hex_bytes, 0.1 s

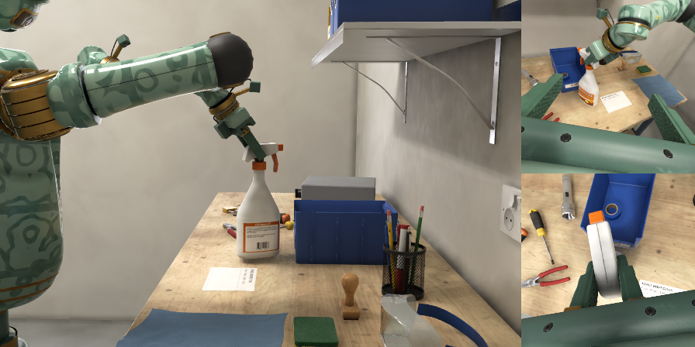R -7 138 1281, 55 81 21, 37 -2 -93, 24. L -279 -16 1391, 80 32 -51, -56 5 -83, 110. Camera 392, 0 14 99, 100 0 0

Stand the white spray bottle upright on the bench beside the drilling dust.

7FA80280C800800800FFF800800800800800800000
